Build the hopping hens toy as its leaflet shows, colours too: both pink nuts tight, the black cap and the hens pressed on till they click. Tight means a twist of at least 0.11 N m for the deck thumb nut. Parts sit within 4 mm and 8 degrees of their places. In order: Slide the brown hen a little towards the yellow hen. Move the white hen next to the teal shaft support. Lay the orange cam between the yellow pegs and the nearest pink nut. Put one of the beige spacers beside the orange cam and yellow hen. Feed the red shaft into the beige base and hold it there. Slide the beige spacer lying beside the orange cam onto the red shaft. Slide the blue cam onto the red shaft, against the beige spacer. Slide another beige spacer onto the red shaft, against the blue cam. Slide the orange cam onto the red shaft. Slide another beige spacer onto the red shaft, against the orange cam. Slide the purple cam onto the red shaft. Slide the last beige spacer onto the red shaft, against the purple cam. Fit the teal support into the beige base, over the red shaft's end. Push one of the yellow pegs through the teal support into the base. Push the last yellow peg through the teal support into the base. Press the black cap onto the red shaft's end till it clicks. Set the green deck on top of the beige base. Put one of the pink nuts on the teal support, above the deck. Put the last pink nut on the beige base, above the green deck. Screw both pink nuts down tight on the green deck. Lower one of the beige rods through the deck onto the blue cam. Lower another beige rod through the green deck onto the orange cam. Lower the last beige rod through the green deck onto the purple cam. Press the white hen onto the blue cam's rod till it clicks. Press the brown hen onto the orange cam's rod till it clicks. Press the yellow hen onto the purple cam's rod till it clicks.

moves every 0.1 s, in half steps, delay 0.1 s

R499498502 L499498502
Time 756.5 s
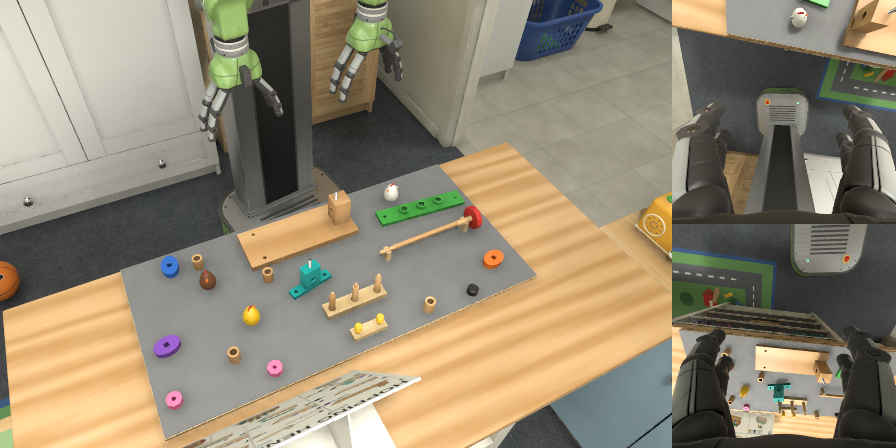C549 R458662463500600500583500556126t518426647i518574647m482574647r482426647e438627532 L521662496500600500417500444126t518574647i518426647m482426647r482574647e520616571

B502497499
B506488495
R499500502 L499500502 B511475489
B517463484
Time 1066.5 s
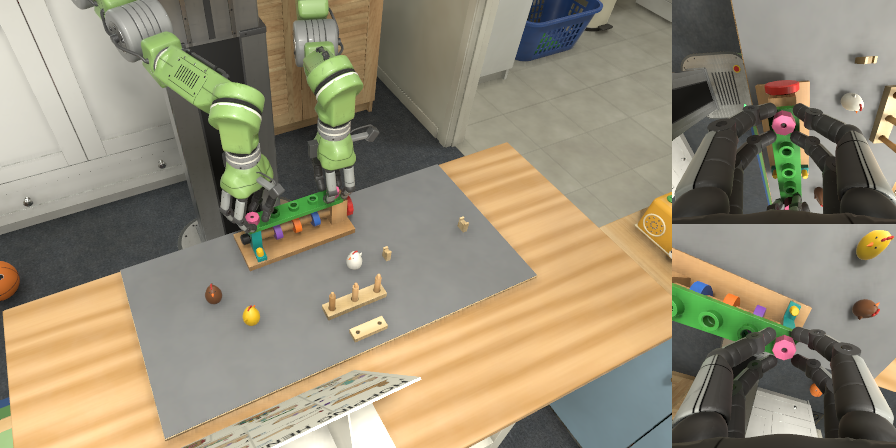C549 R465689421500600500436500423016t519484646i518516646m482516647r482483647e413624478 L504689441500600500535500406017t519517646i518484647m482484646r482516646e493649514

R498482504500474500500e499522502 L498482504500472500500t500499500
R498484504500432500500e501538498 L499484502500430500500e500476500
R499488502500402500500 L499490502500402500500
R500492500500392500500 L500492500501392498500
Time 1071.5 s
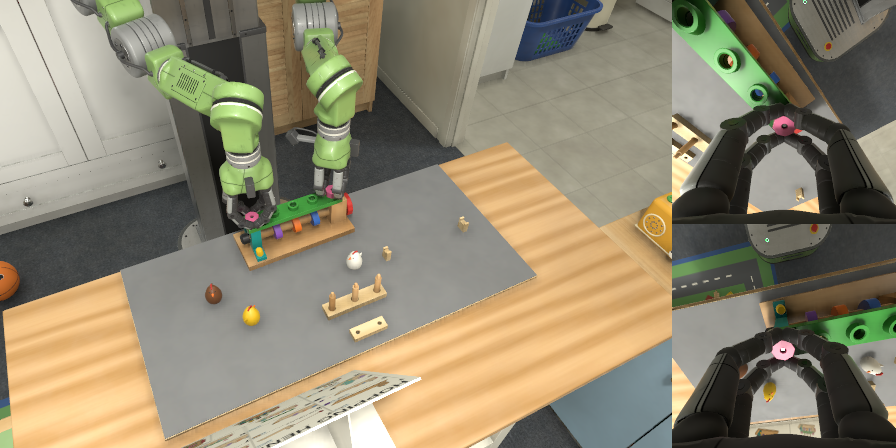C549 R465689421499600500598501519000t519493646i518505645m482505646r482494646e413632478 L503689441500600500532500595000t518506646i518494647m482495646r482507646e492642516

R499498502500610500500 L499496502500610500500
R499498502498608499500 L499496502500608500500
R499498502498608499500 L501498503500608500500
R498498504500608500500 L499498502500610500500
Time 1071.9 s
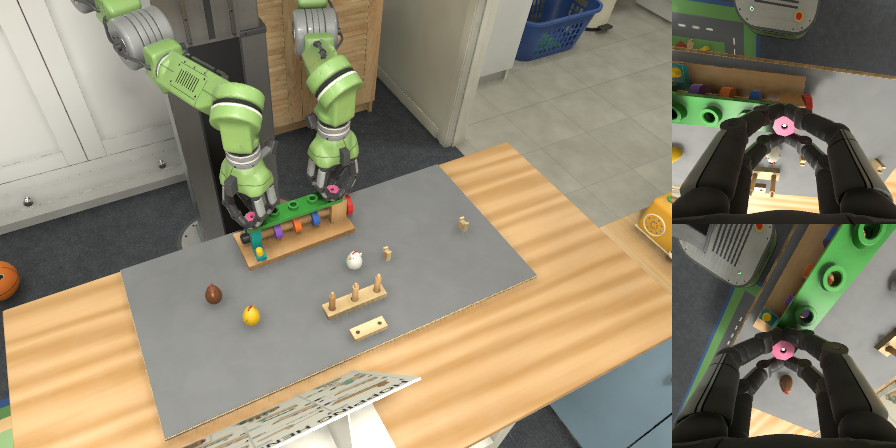C549 R465689421499600500582500443000t519493646i518505645m482505646r482494646e413628478 L503689441500600500590500544000t518506646i518494647m482495646r482507646e492644515

R499498502500610500500e501488498 L499498502500610500500e501528489
R499498502500610500500 L499496502500610500500
R499498502500610500500 L500498500500608500500e500508496
R499498502500608500500 L499498502500608500500
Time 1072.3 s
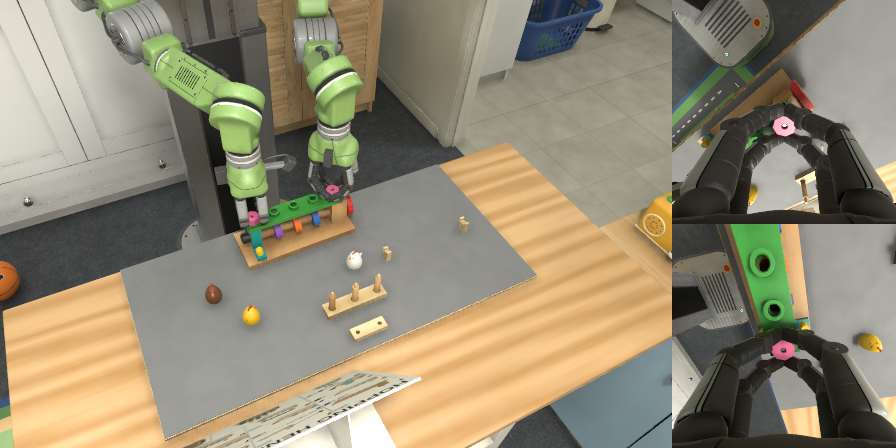C549 R465689421499600500518500402000t519493646i518505645m482505646r482494646e413626478 L503689441500600500595500467000t518506646i518494647m482495646r482507646e493649514

R499498502498604499500 L496498503500604500500
R498498504498596499500 L496498503498596499500
R499496502498564499500e501564498 L497496501498564499500e499492502
R499498502500530500500 L499496502500530500500
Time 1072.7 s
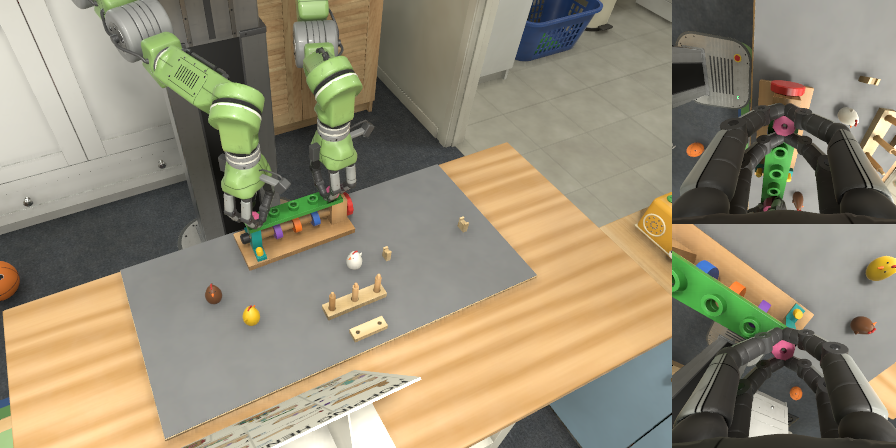C549 R465689421500600500447500415000t519493646i518505645m482505646r482494646e413624479 L503690441500600500548500412000t518506646i518494647m482495646r482507646e492650514

R499498502500510500500 L499498502500510500500
Rt500506497i500492496m500489495r500511495 Lt500494497i500513494m500511495r500490495
Rt500505498i500494497m500491496r500509496 L499498502500500500500t500495497i500511495m500509496r500492496
hold
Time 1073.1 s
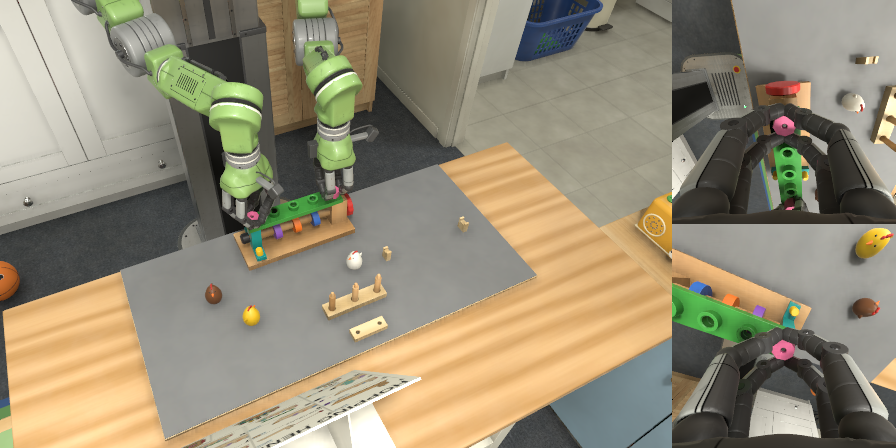C549 R465689421500600500435500424000t519493646i518505645m482506646r482494646e413632478 L504690441500600500535500406000t519506646i518494647m482495646r482507646e492649514

Lt500495498
Rt500503498i500496498m500495497r500506497 Li500510495m500508496
Rt499500500i500501500m500500499r500501499 Lt500498499i500505497m500504498r500496498
Rt500496500i500505501m500505500r500496500 Lt500504500i500496499m500495500r500503500
Rt500494501i500507501m500506501r500494501 Lt500509500i500490500m500490500r500508500
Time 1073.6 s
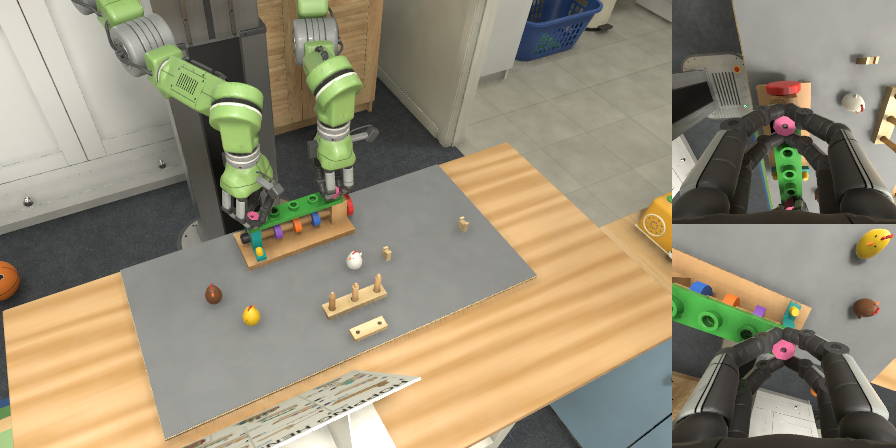C549 R465689421500600500436500424000t519492646i518506646m482507646r482493646e413632478 L503690441500600500535500406000t519507646i518494646m482495646r482507646e492649514

Rt500494500i500507500m500506500r500493500 Lt499509501i500490501m500490501r500509501
Rt500495500i500508500m500506500r500492500 Lt499507501i500491501m500491501
R499500502t500497500r500493500 Lt500502500i500496500m500496500
Ri500503500r500496500 Li500499500m500499500r500501500
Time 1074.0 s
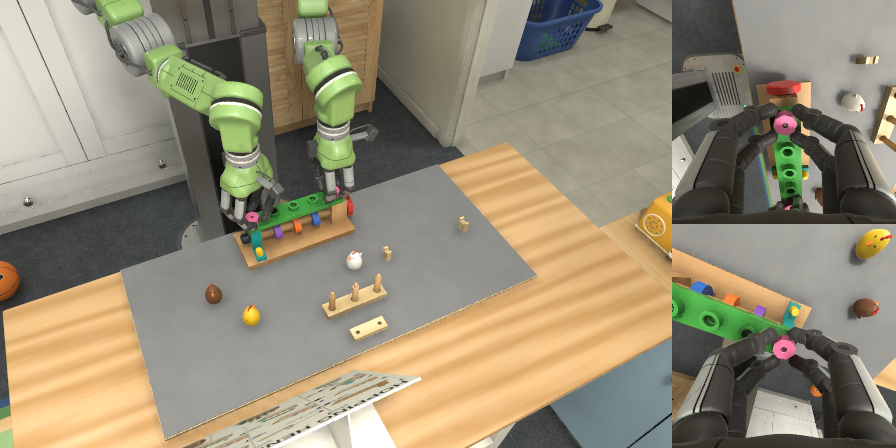C549 R465689421500600500436500424013t519485646i518514646m482514646r482486646e413632478 L503689441500600500535500406017t518516647i518484647m482484647r482516647e492649514

R499498502r500499500 L499498502
R498492504r500501500 L499490502
R498484504500492500500e500504500 L498484504500492500500
R498482504500456500500e501512498 L498482504500456500500
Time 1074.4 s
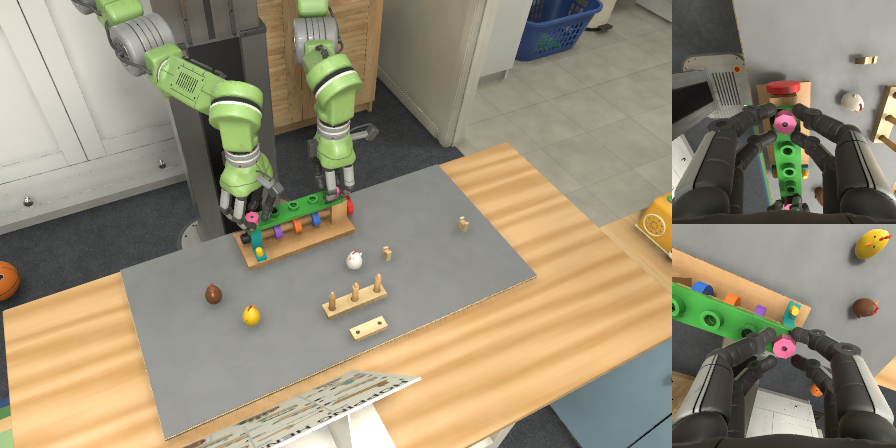C549 R465688422500600500436500423016t519484646i518516646m482516646r482483646e413632478 L503688441500600500535500406017t519516646i518484647m482484647r482516647e492648514

R499486502500416500500 L499486502500418500500
R499492502500396500500 L499490502500396500500
R499496502500392500500 L499496502500392500500
R499496502500392500500 L499498502500390500500
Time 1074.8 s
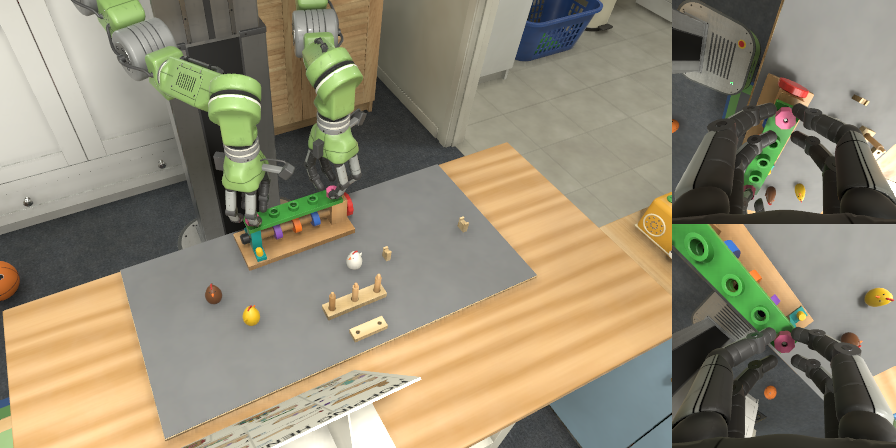C549 R464686422500600500489500401016t519484646i518516646m482516646r482484646e413634478 L503686441500600500581500442017t519516646i518484647m482484647r482516647e492644514

R499498502500392500500 L499498502500390500500
R499500502500390500500 L499498502500390500500
R499500502500390500500e505520494 L499498502500392500500
R499498502500392500500 L499500502500392500500
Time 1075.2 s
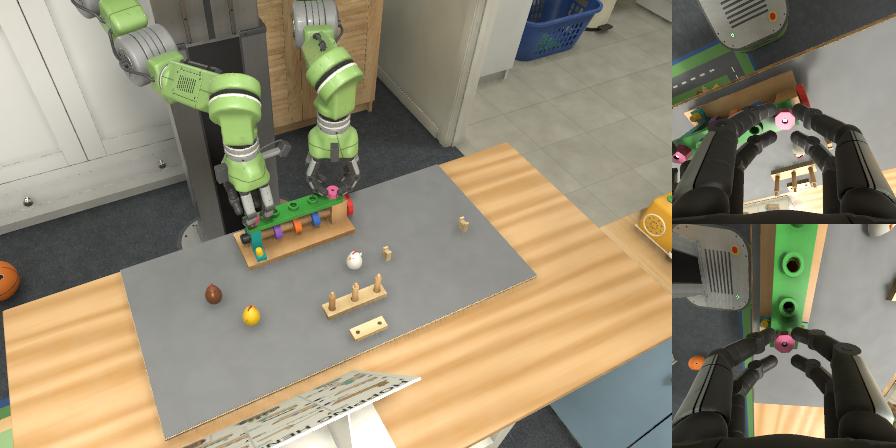C549 R465686422500600500563500422016t519484646i518516646m482516646r482484646e414637478 L503686441500600500599500517017t519516646i518484647m482484647r482516647e492640515

R499498502500392500500 L500498500500392500500
R499498502500390500500 L499498502500392500500
R499500502499390502500e505522494 L499498502500392500500
R499500502500392500500 L499500502500390500500
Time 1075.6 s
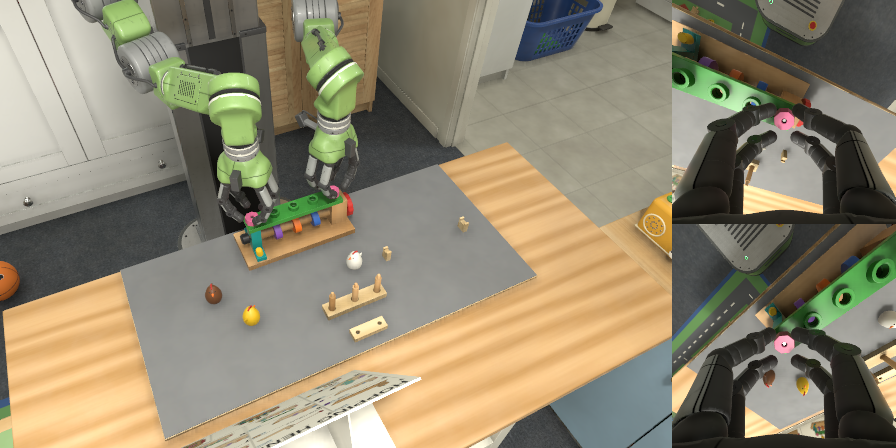C549 R464686422500600500599500490016t519484646i518516646m482516646r482484646e414641477 L503686441500600501558500581017t519516646i518484647m482484647r482516647e492636516

R499500502500392500500 L499498502500390500500
R500498500500392500500e502506496 L499498502500390500500e498488504
R499498502499390502500 L499500502498392499500
R499498502499390502500e501500498 L499500502500392500500
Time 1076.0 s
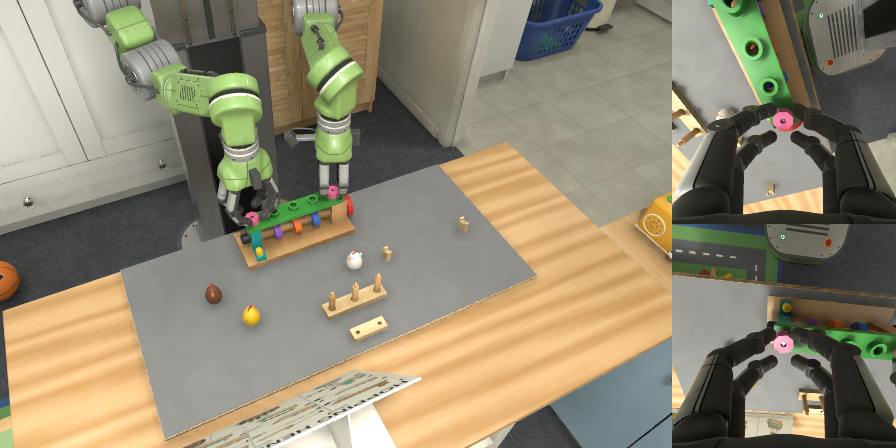C549 R465686422500600500578500563016t519484646i518516646m482516646r482484646e415645477 L503686441499600500483500599017t519516646i518484647m482484647r482516647e492632517

R499498502500392500500e501496498 L498498504500392500500e500502500
R499500502500392500500e500494500 L499498502500392500500e501514498
R499502502500392500500e500498500 L499500502500390500500e501512498
R499496502500392500500e501496498 L499498502500390500500e501502498
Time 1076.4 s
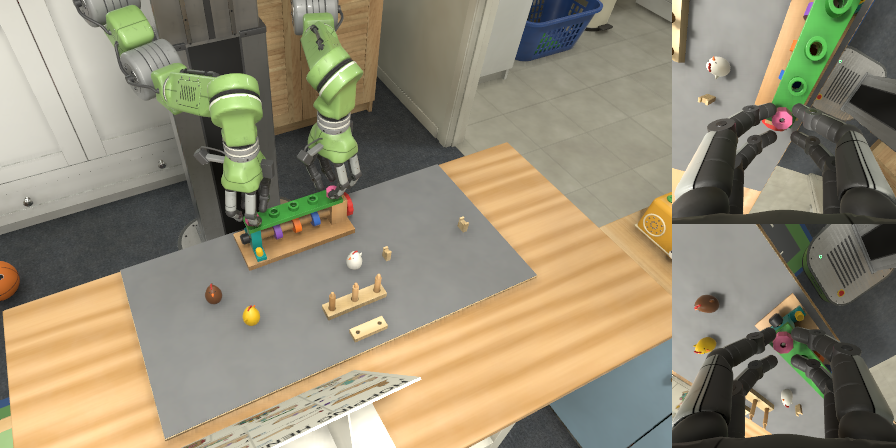C549 R464686422500600500511500599016t519484646i518516646m482516646r482484646e415644477 L503686441499600500419500558017t519516646i518484647m482484647r482516647e492632517

R499498502500390500500 L501500503501392498500
R499502502500390500500e501506498 L499502502501392498500e500500500
R499504502500398500500 L499504502500398500500
R498510504500434500500 L499510502498434499500
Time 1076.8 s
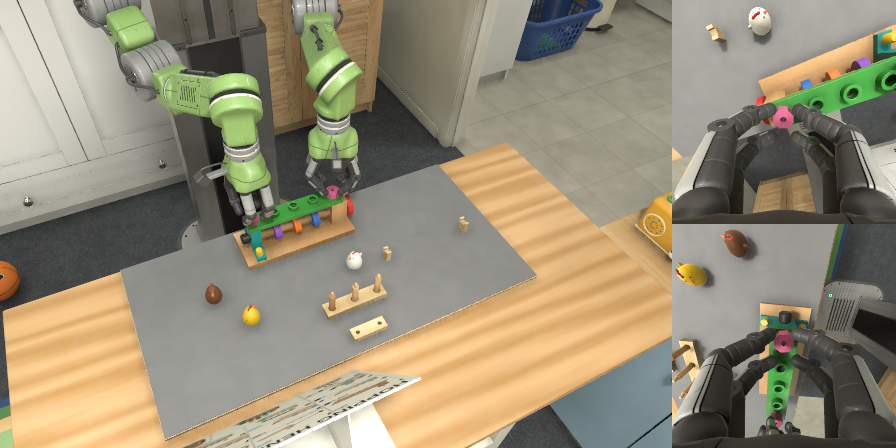C549 R465686422500600500438500578016t519484646i518516646m482516646r482484646e415645476 L503686441500600500401500484017t519516646i518484647m482484647r482516647e492632517

R499512502 L499512502500474500500
R499514502 L499512502
R500508500 L499508502
R499504502 L499506502
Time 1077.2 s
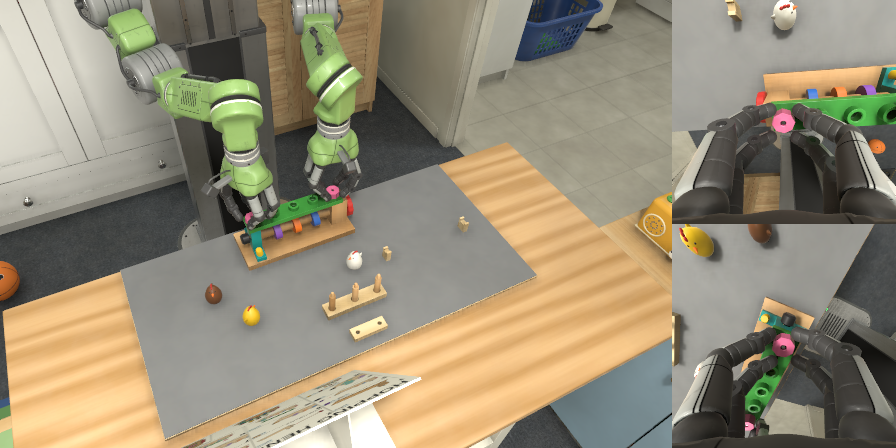C549 R464689422500600500423500564016t519484646i518516646m482516646r482484646e415647477 L503689441500600500406500465017t519516646i518484647m482484647r482516647e492632517

R499500502e500498500 Le500510500
hold
R499500502
hold
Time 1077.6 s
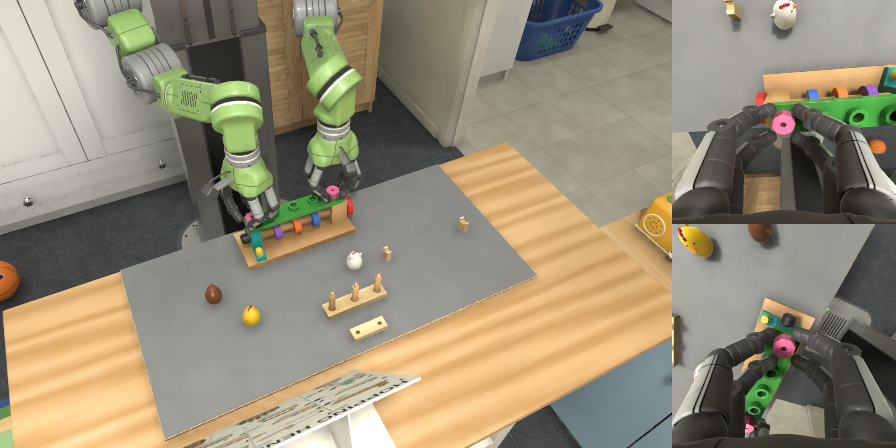C549 R465689422500600500424500565016t519484646i518516646m482516646r482484646e415647477 L503689441500600500406500465017t519516646i518484647m482484647r482516647e492634517

hold
Rt500502500i500499500m500498500r500502500 Lt500498500i500503500m500503500r500497500
R499498502t500505500i500496500m500495500r500504500 Lt500496500i500505500m500505500r500495500
Rr500504500 Li500505500m500505500r500495500
R499498502500506500500t500505500m500495500r500504500 L499498502498508499500t500496500i500505500m500505500r500495500
R499498502500542500500t500505500i500496500m500495500r500504500 L499498502498542499500t500496500i500505500m500505500r500495500
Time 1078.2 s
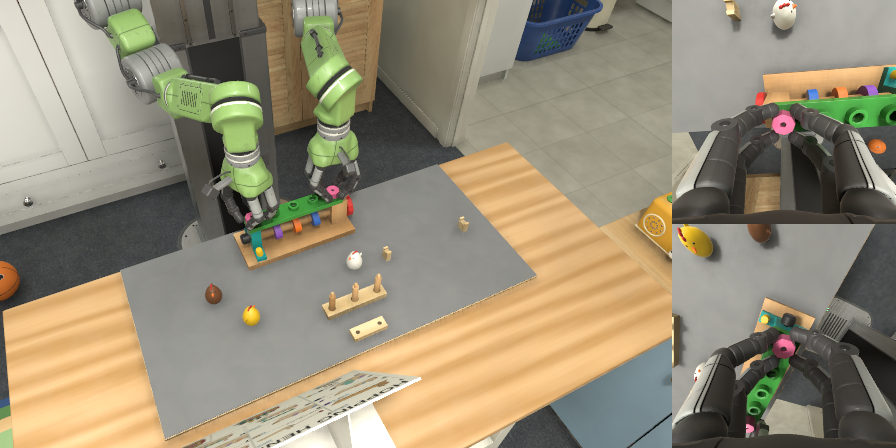C549 R465689422500600500424500565009t519488646i518513646m482512647r482487646e415647477 L503689441500600500406500465010t519513646i518487647m482488647r482512647e492634517

R499498502500582500500m500495500r500504500 L498500504500582500500t500496501i500506500m500505500r500495500
R499500502500604500500t500499500i500496500m500495500r500504500 L499500502500602500500t500501501i500501500m500505500r500494500
R499500502500608500500i500496500m500500499r500499500 L499498502500608500500t500499499i500506497m500503498r500497498
R496500503500608500500t500505498i500497499m500495498r500503499 L497498501500608500500t500495497i500511495m500507496r500493496
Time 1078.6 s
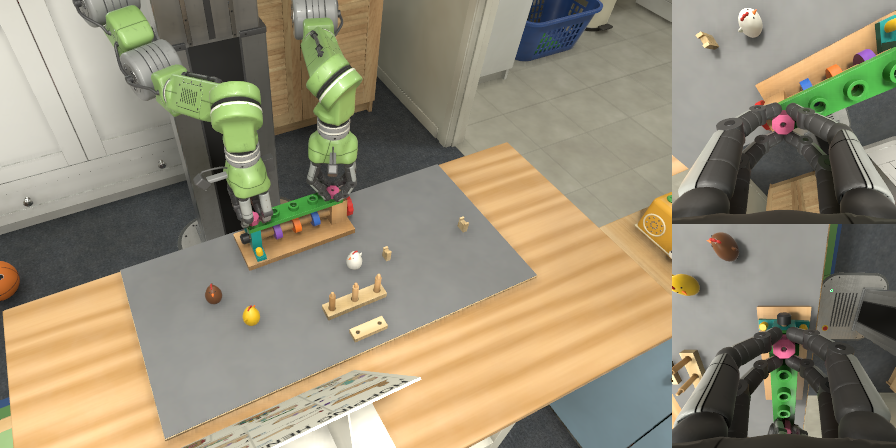C549 R465689422500600500462500593004t519491647i518510646m482508647r482491647e414644477 L503689441500600500401500512005t519510647i518489648m482492647r482508647e492635517

R499498502498606499500t500509497i500493497m500491496r500508496 L497498501500608500500t500491496i500515493m500512494r500488494
R499498502500606500500t500511496i500490495m500487494r500513494 L497498501500608500500m500512494r500488494
R499498502500606500500i500490495m500488494 L499498502500606500500t499494497i500513494r500488494
R499498502500604500500 L499498502500602500500m500511495
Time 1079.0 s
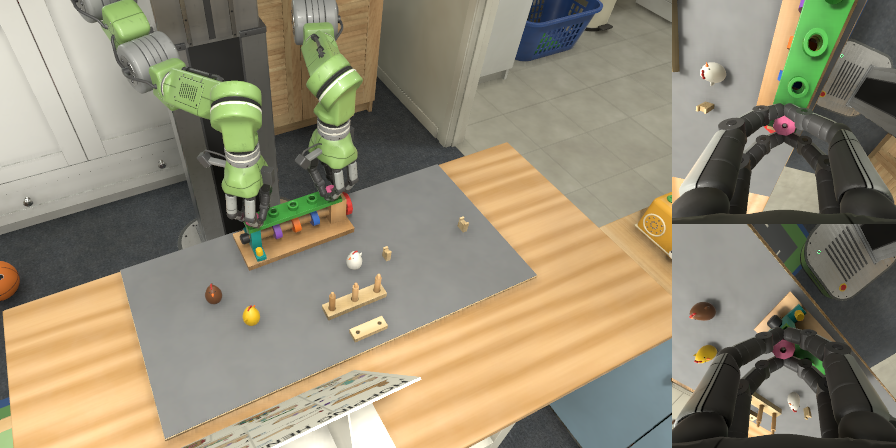C549 R465689422500600500538500593000t519494646i518507645m482505646r482493645e413641478 L503689441500600500438500578000t519505645i518494646m482495645r482506646e492638517

R499498502500594500500 L499498502500594500500
R499498502500564500500 L499496502500564500500
R499498502500530500500 L499496502500530500500
R499498502500510500500 L499498502500510500500t500496498i500510495m500509496r500489495
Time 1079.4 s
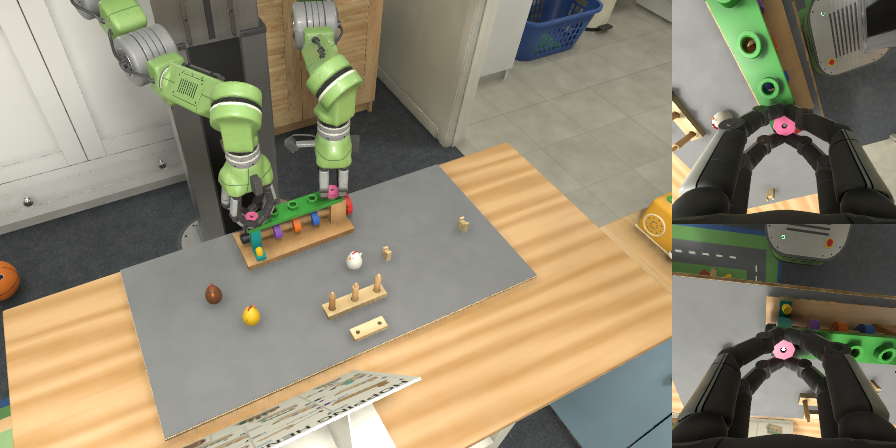C549 R464689422500600500585500552000t519495646i518507645m482505645r482493645e413637478 L503689441500600500496500600000t519506645i518494646m482495645r482507646e492641516

Lt500497499i500508496m500507497r500491496
Li500508497
hold
Rm500489495 Lm500506497
Rt499503498i500495497m500494497r500506497 Lt499502500i500501498m500500499r500497498
Rt499495500i500503500m500503500r500497500 Lt499511501i500490500m500489501r500509500
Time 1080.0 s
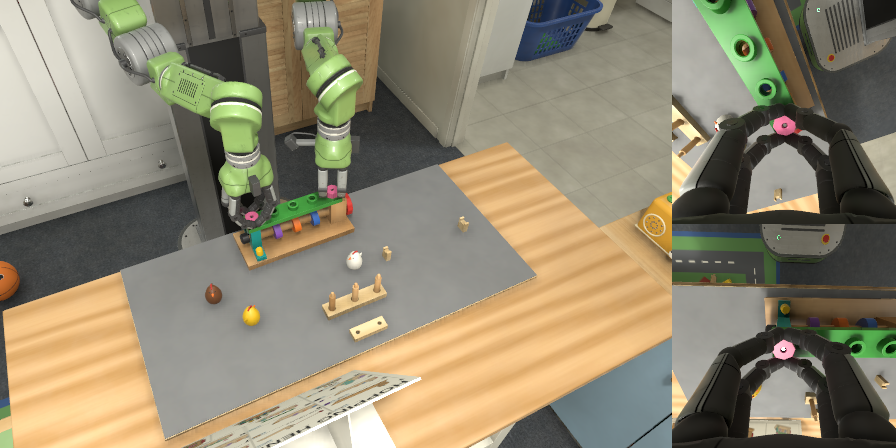C549 R464689422500600500588500548000t519495646i518507645m482505646r482493645e413637478 L503689441500600500501500600000t519507645i518494646m482495645r482507646e492641516

Rt499490501i500509501m500510501r500491501 Lt500517501i500482500m500481501r500517500
Rt500490501i500509502m500510501 Lt500517501i500481501m500480501r500518501
Rt500492501i500509502m500509501r500493501 Li500488501m500487501
Rt500498500i500504501m500504500 Lt500503500m500495500r500505500
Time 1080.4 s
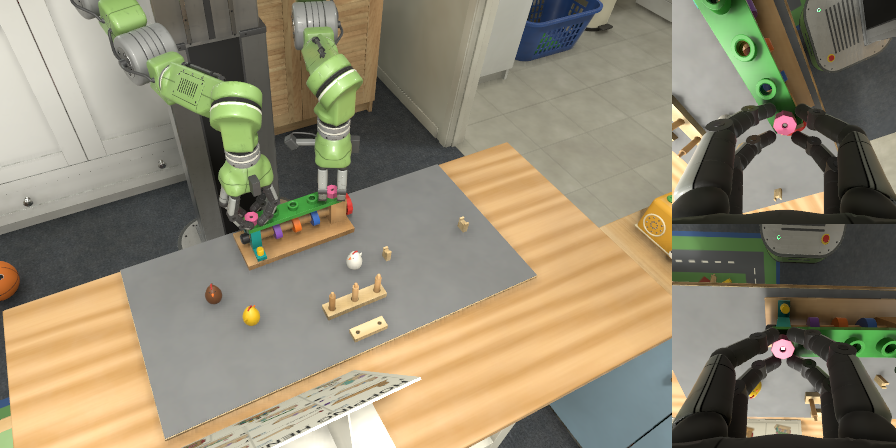C549 R464689422500600500588500548011t518486646i518513646m482512646r482487646e413637478 L503689441500600500501500600027t519522646i518480646m482480646r482520646e492641516

Ri500501500m500501500 Lr500501500
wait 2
L499498502
L499494502
L499488502
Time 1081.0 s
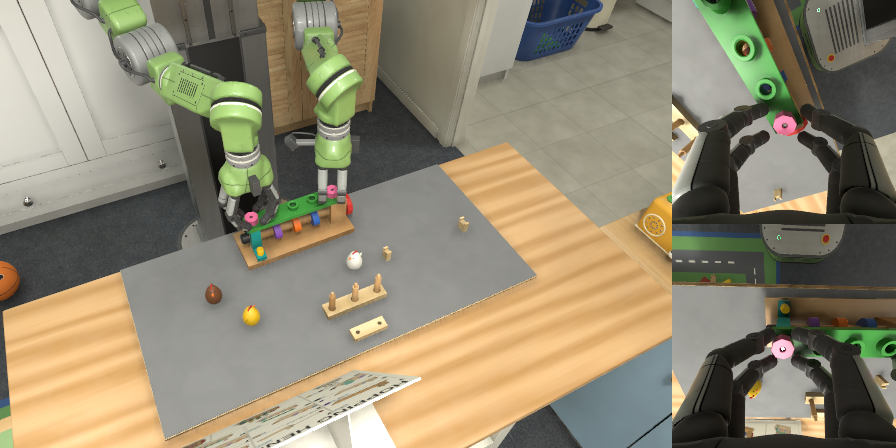C549 R464689422500600500588500548017t518484646i518516647m482516646r482484646e413637478 L503689441500600500501500600035t519525646i518475647m482475646r482525646e492641516

L499484502
L499482502
L499484502
L499490502
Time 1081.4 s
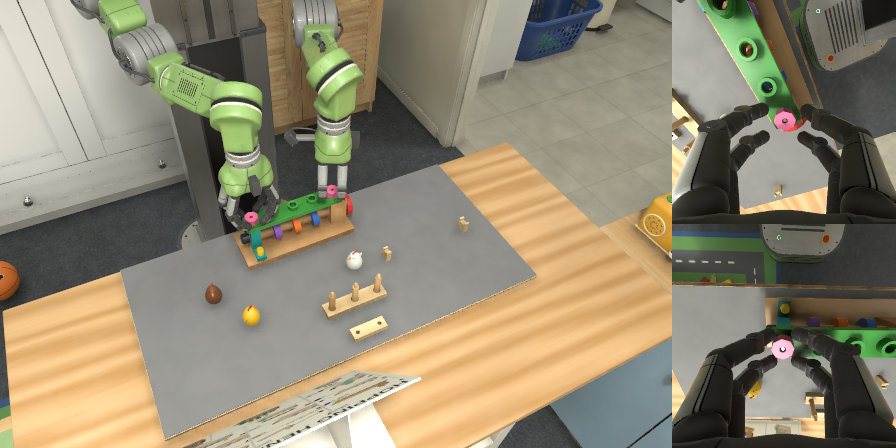C549 R464689422500600500588500548017t518484646i518516647m482516646r482484646e413637478 L503686441500600500501500600035t519525646i518475647m482475646r482525646e492639516

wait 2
L499498502
hold
L501498503500498500500
L503500504500486500500
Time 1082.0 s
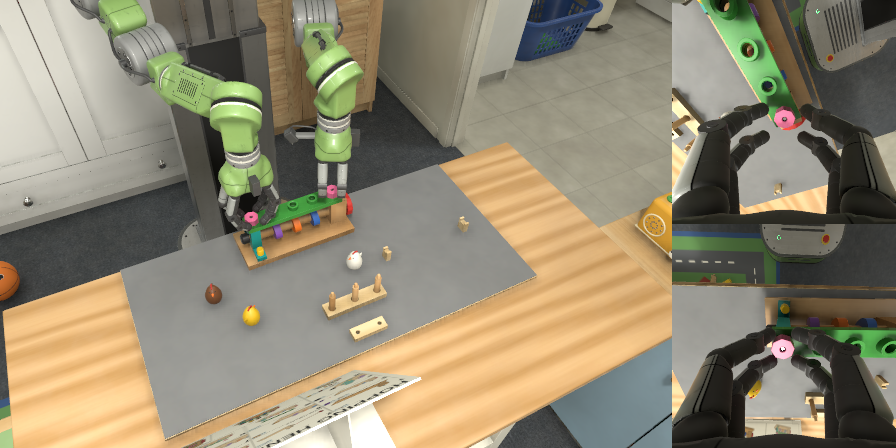C549 R464689422500600500588500548017t518484646i518516647m482516646r482484646e413637478 L503685441500600500501500600035t519525646i518475647m482475646r482525646e492639516

L505500507500474500500
L511500510500460500500
L512500512500450500500
L510502511500448500500
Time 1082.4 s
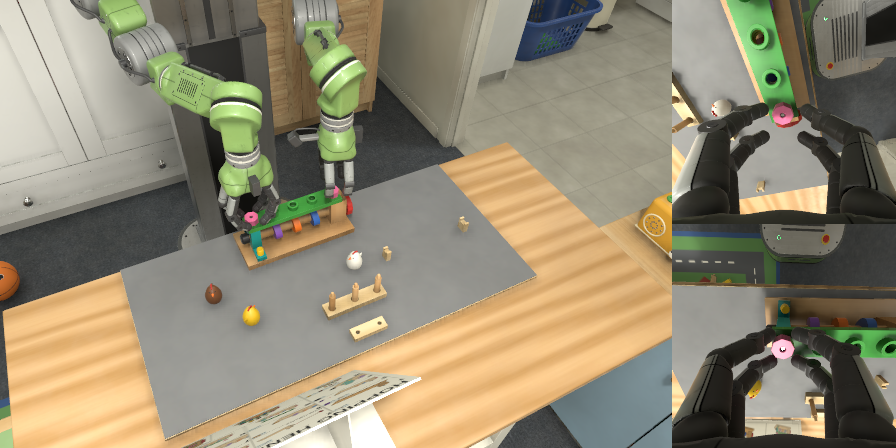C549 R464689422500600500588500548017t518484646i518516647m482516646r482484646e413637478 L505685442500600500479500598035t519525646i518475647m482475646r482525646e492638517

L509502509500454500500
L507506508500466500500
L505510504500478500500
L501514503
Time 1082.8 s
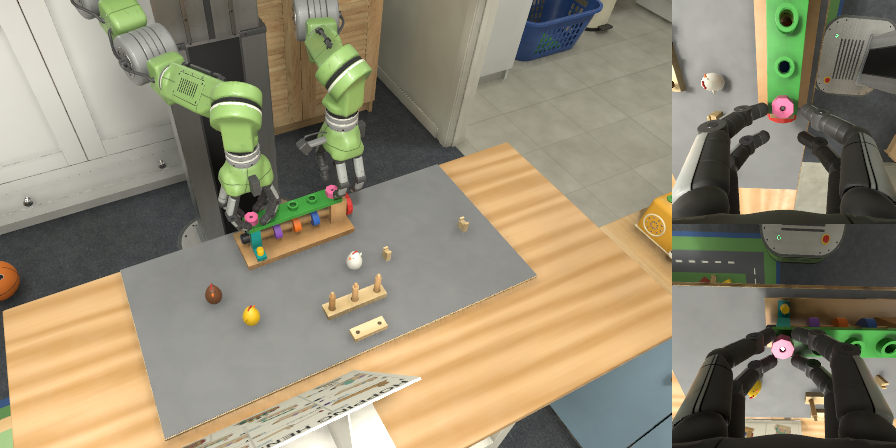C549 R464689422500600500588500548017t518484646i518516647m482516646r482484646e413637478 L507687444499600500451500587035t519525646i518475647m482475646r482525646e493636518

L499514502500496500500
L499508502
hold
hold
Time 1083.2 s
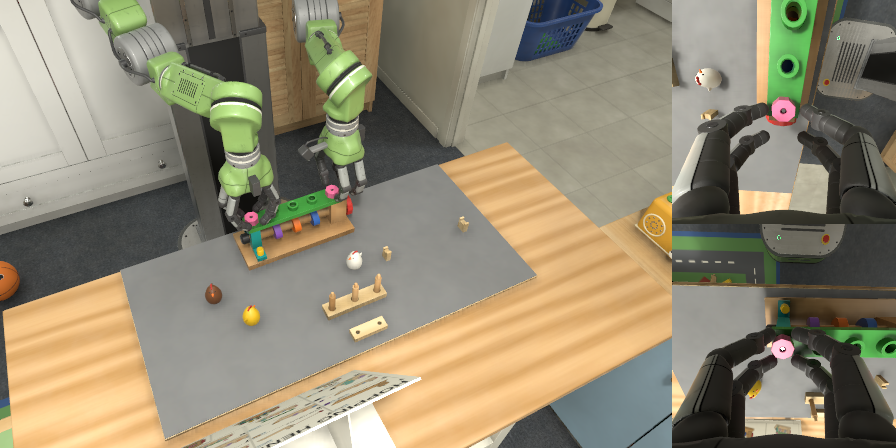C549 R464689422500600500588500548017t518484646i518516647m482516646r482484646e413637478 L507689444499600500448499586035t519525646i518475647m482475646r482525646e493637519

Lt500498500i500503500m500502500r500498500
Lt500492500i500508500m500508500r500492500
L499500502t500496500i500502500m500502500r500498500
Lt500492498i500513496m500513497r500487496
Lt500482492i500528487m500527488r500473487
Lt500472485i500542475m500540476r500460476
